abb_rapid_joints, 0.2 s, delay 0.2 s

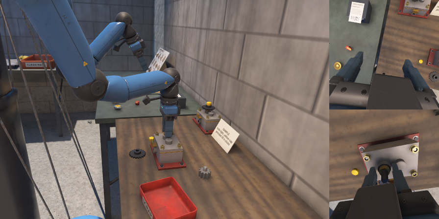R joints -31 16 77 0 -93 31, 466 21 103, 0 0 -100, 0 -100 0, 37. L joints 23 -5 139 1 -107 -22, 412 350 318, 43 16 -89, 4 -99 -16, 94. Torso joints 823. Base. Camera 257 -781 517, 22 91 -36, 97 -22 4
T_ROB_R: MoveAbsJ [-31.5,16.0,76.7,0.1,-93.0,31.3], vmax, fine, tool0;
T_ROB_R: g_MoveTo 37.4;
T_ROB_L: MoveAbsJ [22.7,-5.4,139.5,1.0,-107.0,-22.0], vmax, fine, tool0;
T_ROB_L: g_MoveTo 94.0;
Set_torso [823.0];
Set_base [0.0,0.0,0.0];

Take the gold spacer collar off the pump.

T_ROB_R: MoveAbsJ [-31.5,15.8,76.4,0.0,-92.5,31.3], vmax, fine, tool0;
T_ROB_R: g_MoveTo 0.4;
Set_base [0.0,-0.1,0.0];
